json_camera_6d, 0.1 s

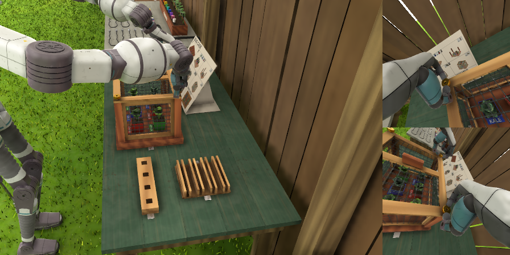R -51 -141 1387, -4 82 58, 21 -55 80, 9, tips 24 36 133, 26 78 135, 9 54 81. L -128 -344 1671, -4 81 59, -95 15 -28, 9, tips 25 -35 133, 26 -76 136, 9 -54 81. Base. Camera 939, 3 -82 -58
{"right": {"position": [-0.051, -0.141, 1.387], "rotation": [-0.976, -0.157, 0.152, 0.215, -0.555, 0.804], "gripper": 0.009, "thumb": [0.024, 0.036, 0.133], "index": [0.026, 0.078, 0.135], "middle": [0.009, 0.054, 0.081]}, "left": {"position": [-0.128, -0.344, 1.671], "rotation": [0.317, 0.568, -0.760, -0.947, 0.152, -0.281], "gripper": 0.009, "thumb": [0.025, -0.035, 0.133], "index": [0.026, -0.076, 0.136], "middle": [0.009, -0.054, 0.081]}, "base": [0.000, 0.000, 0.000]}

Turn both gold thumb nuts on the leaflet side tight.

{"right": {"position": [-0.051, -0.140, 1.386], "rotation": [-0.879, -0.307, 0.365, 0.476, -0.501, 0.723], "gripper": 0.000, "thumb": [0.025, 0.043, 0.131], "index": [0.027, 0.073, 0.132], "middle": [0.009, 0.055, 0.080]}, "left": {"position": [-0.127, -0.344, 1.671], "rotation": [0.035, 0.577, -0.816, -0.999, -0.006, -0.048], "gripper": 0.000, "thumb": [0.025, -0.039, 0.131], "index": [0.028, -0.068, 0.132], "middle": [0.009, -0.055, 0.079]}, "base": [0.000, 0.000, 0.000]}
